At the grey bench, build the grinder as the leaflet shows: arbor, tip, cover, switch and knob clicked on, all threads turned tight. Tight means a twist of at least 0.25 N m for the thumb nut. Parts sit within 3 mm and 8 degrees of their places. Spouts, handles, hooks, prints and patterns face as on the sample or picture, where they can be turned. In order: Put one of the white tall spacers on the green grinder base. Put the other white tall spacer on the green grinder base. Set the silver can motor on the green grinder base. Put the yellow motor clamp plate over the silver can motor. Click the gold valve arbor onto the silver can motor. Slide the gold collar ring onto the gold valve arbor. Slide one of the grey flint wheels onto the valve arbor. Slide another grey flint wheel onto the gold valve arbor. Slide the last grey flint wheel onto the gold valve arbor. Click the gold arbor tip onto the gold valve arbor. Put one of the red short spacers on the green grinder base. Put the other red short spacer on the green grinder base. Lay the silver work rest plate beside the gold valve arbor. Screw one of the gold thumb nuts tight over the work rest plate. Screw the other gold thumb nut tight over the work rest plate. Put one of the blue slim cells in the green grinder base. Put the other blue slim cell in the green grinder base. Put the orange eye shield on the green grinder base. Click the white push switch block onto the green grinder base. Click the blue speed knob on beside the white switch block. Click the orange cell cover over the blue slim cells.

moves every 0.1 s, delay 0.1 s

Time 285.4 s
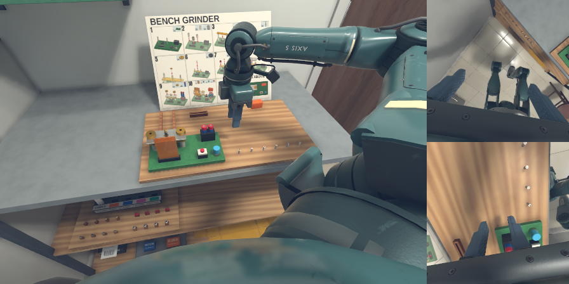C546 R516592360500600500520500402035e585534331 L410529264501600501576499565110e395488191 E460546

R525502543501498500500
R526503542
R526504542501499499500
R526505542500499499500
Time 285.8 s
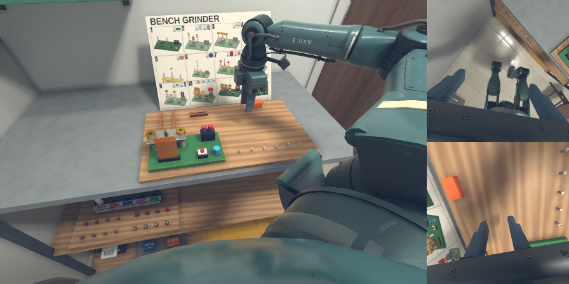C546 R528593379500600500522500403035e586535330 L410529264501600501576499565110e395488191 E460546

R524507541500498500500
R522510537
R516511527501499500500e489498507
R509511516e492498505
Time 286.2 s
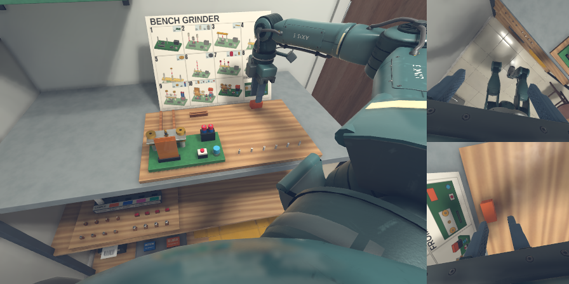C546 R538597395500600500524500403035e582535333 L410529264501600501576499565110e395488191 E460546

R504508508
R501505502
R500503500
hold
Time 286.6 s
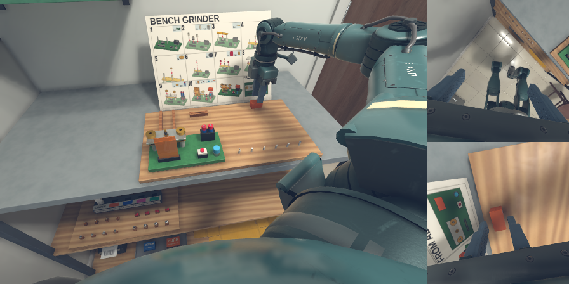C546 R540599398500600500525500403035e580535334 L410529264501600500576499565110e395488191 E460546

R500500500
hold
R500501500
R500506500
R499511500
R499513500
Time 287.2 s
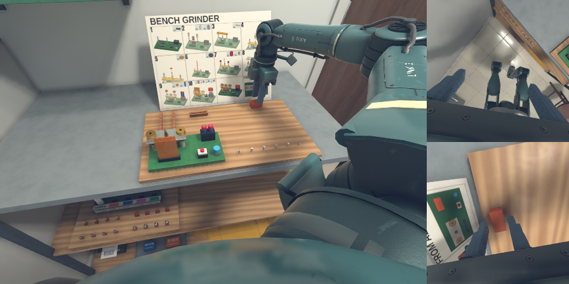C546 R540601398500600501525500403035e580535335 L410529264501600501576499565110e395488191 E460546

R500513499
R500509500
R500504500
hold
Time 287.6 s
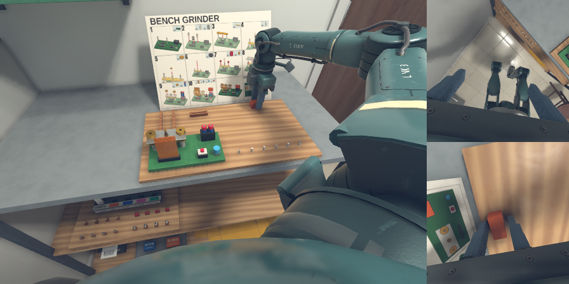C546 R540606398500600500525500403035e579536335 L410529264501600501576499565110e395488191 E460546

hold
R500500500500499500465
hold
hold
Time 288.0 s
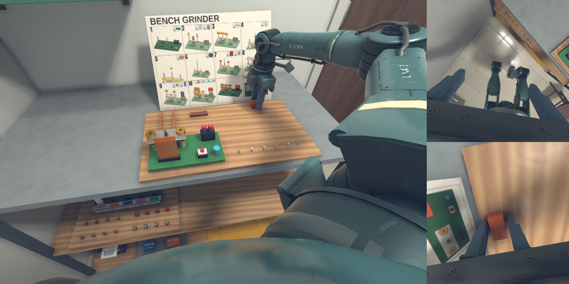C546 R540606398500600500525500403030e579536335 L410529264501600501576499565110e395488191 E460546

hold
hold
hold
R500497500
R500493500
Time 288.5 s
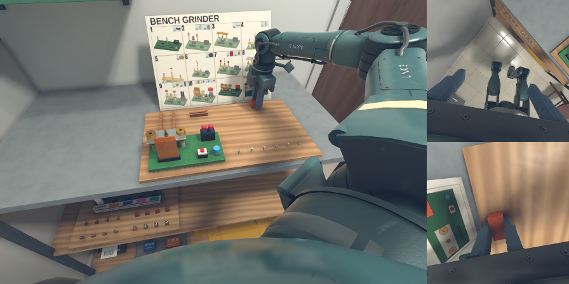C546 R540606398500600500526500403022e579536335 L410529264501600500576499565110e395488191 E460546

R498487498500501500500
R495482495
R487477487500501500500
R480475478
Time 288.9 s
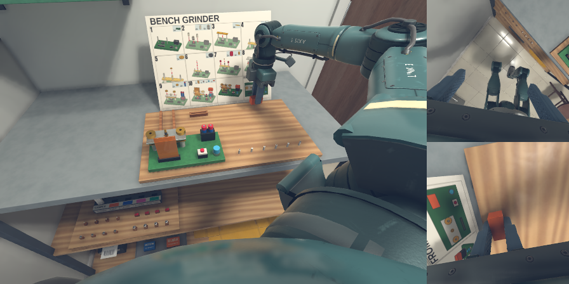C546 R538599396500600500525500403022e580535334 L410529264501600500576499565110e395488191 E460546

R474476472500501500500
R470480468500502500500
R468485466
R467487466499501500500e497493501
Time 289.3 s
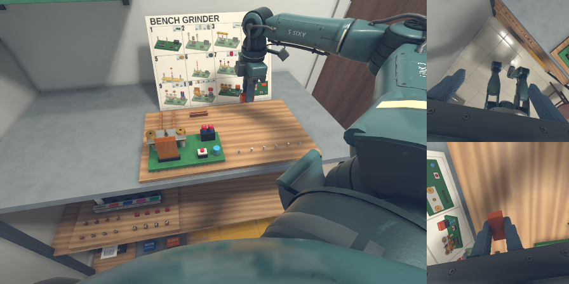C546 R526590384500600501522501403022e582534333 L410529264501600500576499565110e395488191 E460546

R467489465499502500500e492491504
R467491465
R466494465499501500500
R466496465499501501500
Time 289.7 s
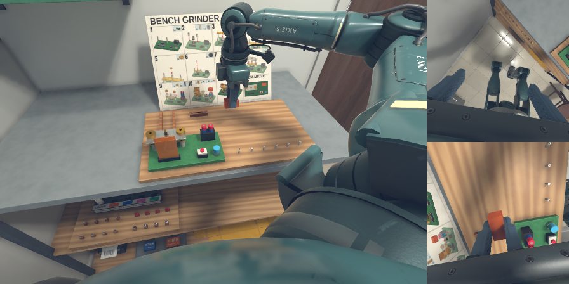C546 R512585369500600501521501402022e580531334 L410529264501600500576499565110e395488191 E460546

R468499467500502501500
R471501469
R478504476499501500500
R487507485499501500500
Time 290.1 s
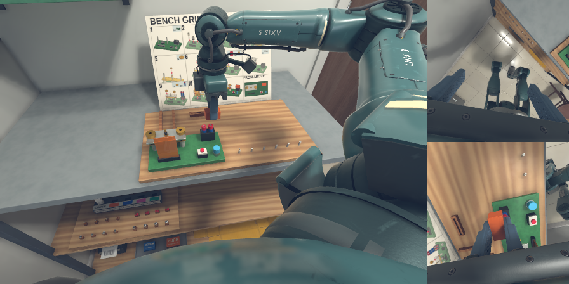C546 R498585355500600501519501402022e573529338 L410529264501600500576499565110e395488191 E460546

R494507494e494497502
R498505499
R500502500
R500502500
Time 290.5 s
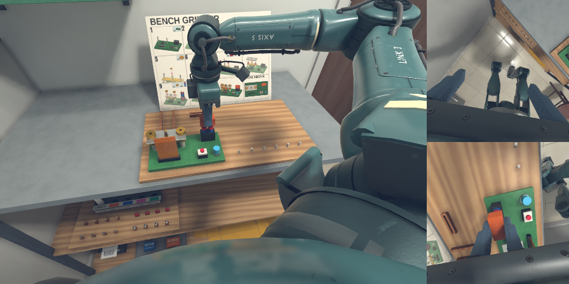C546 R496588352500600500518500402022e570528339 L410529264501600501576499565110e395488191 E460546

hold
R500501500
hold
hold
R500502500
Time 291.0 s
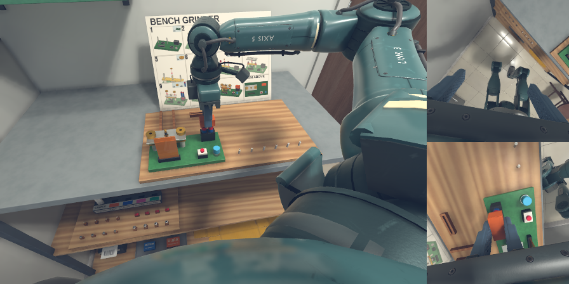C546 R496588352500600500518501402022e570528339 L410529264501600500576499565110e395488191 E460546

R500504500
R501505501
R501504501
hold
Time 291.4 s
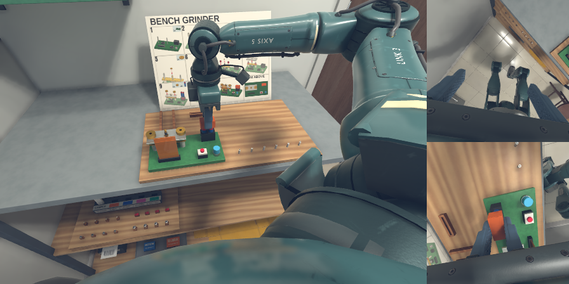C546 R496590352500600500518500402022e570528339 L410529264501600501576499565110e395488191 E460546

hold
hold
R500503500
R500506500
R500507500
